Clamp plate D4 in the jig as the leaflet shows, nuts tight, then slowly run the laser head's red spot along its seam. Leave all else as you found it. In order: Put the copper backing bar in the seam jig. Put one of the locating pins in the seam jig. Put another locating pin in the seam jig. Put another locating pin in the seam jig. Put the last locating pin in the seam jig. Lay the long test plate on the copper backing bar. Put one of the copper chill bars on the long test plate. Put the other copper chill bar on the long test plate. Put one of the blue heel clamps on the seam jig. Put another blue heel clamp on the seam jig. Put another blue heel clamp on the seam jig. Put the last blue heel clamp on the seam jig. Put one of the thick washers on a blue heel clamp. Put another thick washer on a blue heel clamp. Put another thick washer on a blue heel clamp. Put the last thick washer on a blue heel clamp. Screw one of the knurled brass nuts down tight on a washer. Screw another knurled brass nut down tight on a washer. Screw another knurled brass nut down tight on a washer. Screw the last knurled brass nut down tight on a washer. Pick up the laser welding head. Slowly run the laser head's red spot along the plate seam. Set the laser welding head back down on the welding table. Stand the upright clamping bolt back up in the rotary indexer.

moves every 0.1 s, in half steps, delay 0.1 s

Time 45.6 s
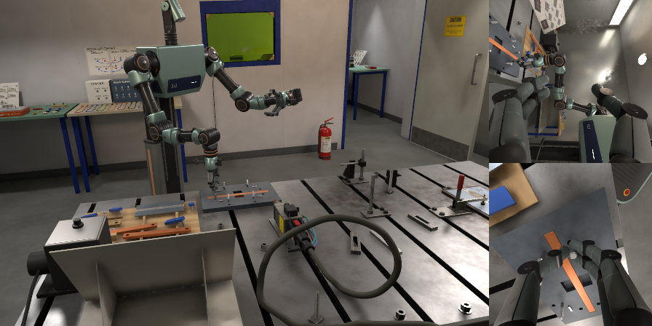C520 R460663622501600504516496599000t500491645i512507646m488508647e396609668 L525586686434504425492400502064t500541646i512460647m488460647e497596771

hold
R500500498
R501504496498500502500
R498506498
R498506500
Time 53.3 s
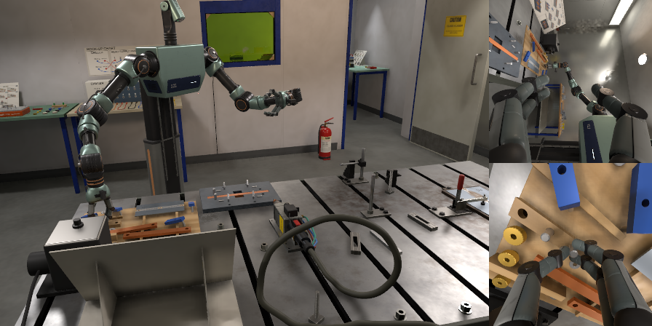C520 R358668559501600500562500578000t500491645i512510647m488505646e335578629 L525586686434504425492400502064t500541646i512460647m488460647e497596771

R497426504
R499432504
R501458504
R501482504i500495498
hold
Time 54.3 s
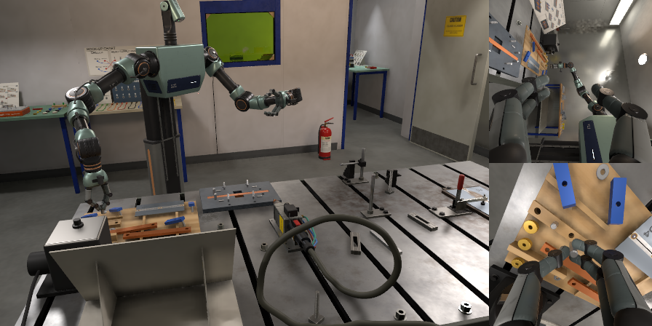C520 R358653559501600500562500578000t500491645i512510647m488505646e328563626 L525586686434504425492400502064t500541646i512460647m488460647e498596771

B531538505
B532540505
R502496502500500502500 B529537505
B522528504
B511514502
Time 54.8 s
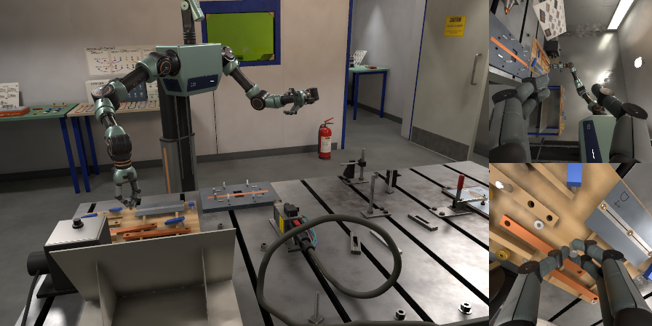C520 R384653564500600500561500579000t500491645i512510647m488505646e353564630 L550587694435504424493400502064t500541646i512460647m488460647e521596779

hold
hold
hold
hold
hold
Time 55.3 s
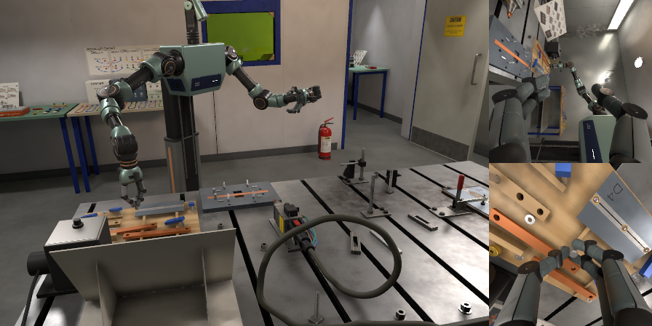C520 R389653565500600500561500579000t500491645i512510647m488505646e357563631 L554585696435504424492400502064t500541646i512460647m488460647e524596781

hold
hold
hold
hold
R542498522500490500500
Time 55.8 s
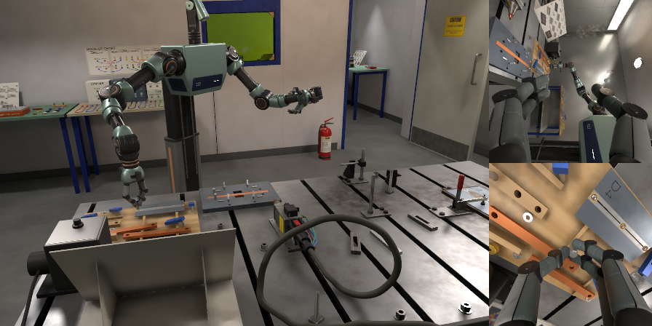C520 R390653565500600500561500579000t500491645i512510647m488505646e358564631 L555586696435504424492400502064t500541646i512460647m488460647e525596780

R590496540500480500500
R616496552500474500500
R622496552502472500500
R620498552502472500500
R616498552502472500500
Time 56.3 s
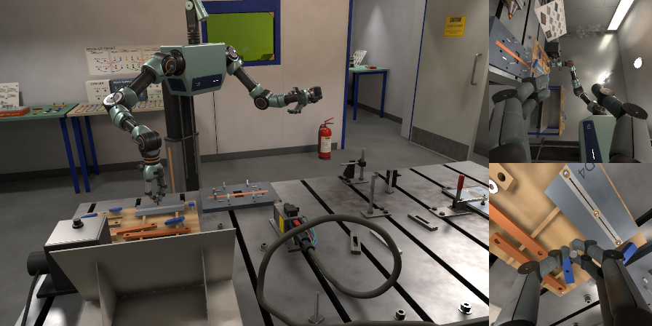C520 R412653574500600501546500589000t500491645i512510647m488505646e363574634 L555586696435504424492400502064t500541646i512460647m488460647e525596780

R616498554500472500500
R616496552500472500500
R620496552502472498500
R616498552502472498500
R616498554500472500500
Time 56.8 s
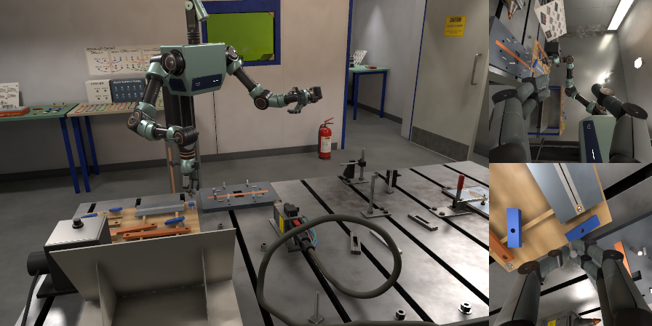C520 R443653588500600502521498598000t500491645i512510647m488505646e385595641 L555586696435504424492400501064t500541646i512460647m488460647e525596780

R616498552500472500500
R618498552502472500500
R616498552502474500500
R618498552500472498500
R618498552500472498500
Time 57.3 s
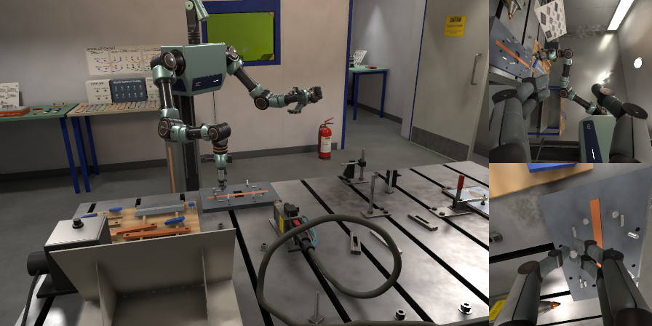C520 R475653601499600503496497600000t500491645i512510647m488505646e415603652 L555586696435504424492400502064t500541646i512460647m488460647e524596780

R616496552500472498500
R613498549500472498500
R605510546500474498500
R591524540500476498500t500504498i500494498
R557542528500486500500
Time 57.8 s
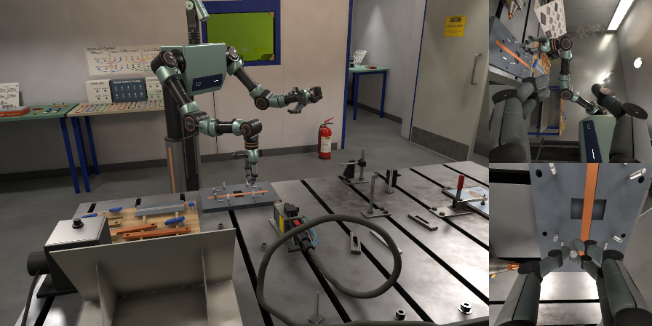C520 R504653614499600504472496596000t500491645i512510647m488505646e443597661 L555586696435504424492400502064t500541646i512460647m488460647e524596780

R526552514
R506536503500500498500
hold
hold
Ri500495498
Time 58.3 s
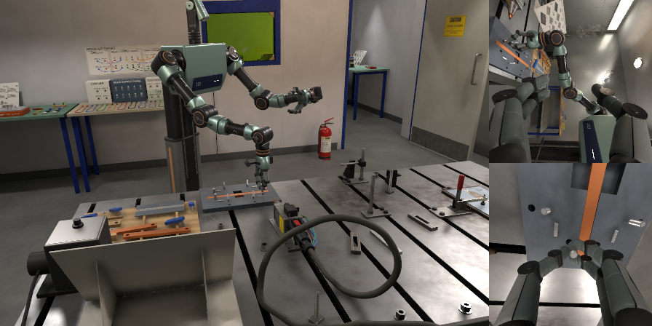C520 R515663619499600504464496593000t500491645i512510647m488505646e450591661 L555586696435504424492400502064t500541646i512460647m488460647e524596781

hold
hold
R496498499
hold
R496498499
hold
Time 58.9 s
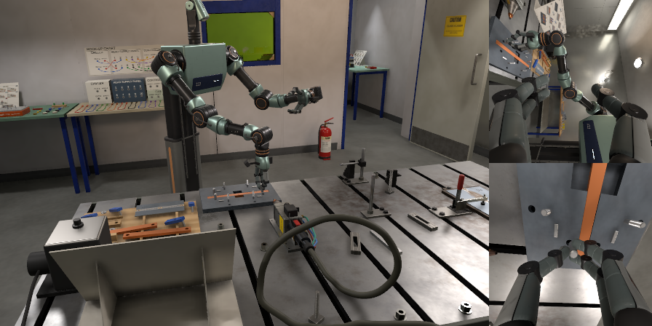C520 R515663618499600504464496593000t500491645i512510647m488505646e450592661 L555586696435504424492400502064t500541646i512460647m488460647e524596781

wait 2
R500500498
R503502494502500500500
R501502496
R498502498
R496504501
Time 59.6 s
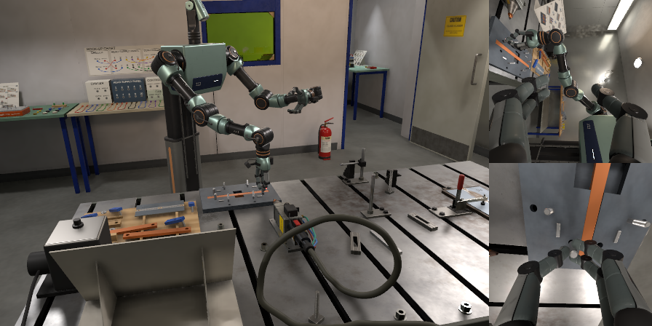C520 R515664617499600505464495593000t500491645i512510647m488505646e452589659 L555586696435504424492400502064t500541646i512460647m488460647e524596781

R498504502
R498504502
R498506502
R496512501
R496514501
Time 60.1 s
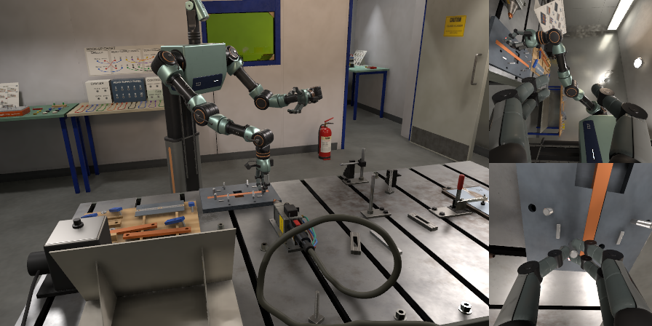C520 R515666617499600505464495593000t500491645i512510647m488505646e452589659 L555586696435504424492400502064t500541646i512460647m488460647e524596781

R496508501
hold
hold
hold
hold
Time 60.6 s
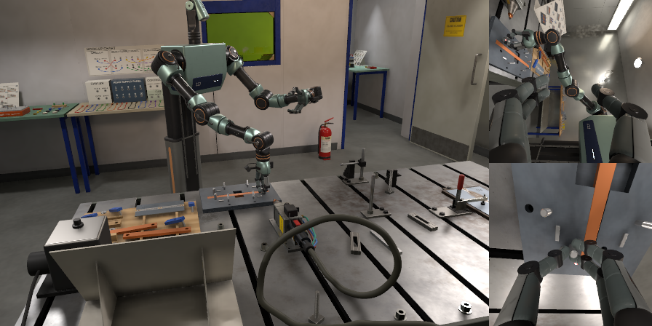C520 R515668617499600505464495593000t500491645i512510647m488505646e452588658 L555586696435504424492400502064t500541646i512460647m488460647e524596781

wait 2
Rt500502499i500497499m500500501
Rt500499500i500499500m500499500
Rt500498500i500502500m500502500
R496494501t500497500i500503500m500503500
R496474501t500497500i500504500m500505500
